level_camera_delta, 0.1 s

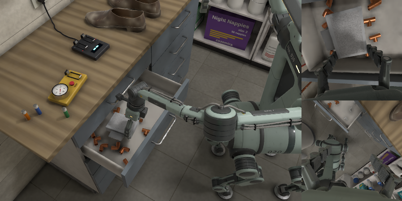R 183 573 885, 0 100 0, 1 0 100, 116. L -88 982 592, -15 99 -2, 37 8 92, 91. Camera 1631, -1 80 60, 100 1 0

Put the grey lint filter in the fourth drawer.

R500500500500500500500 L482536511499500502491
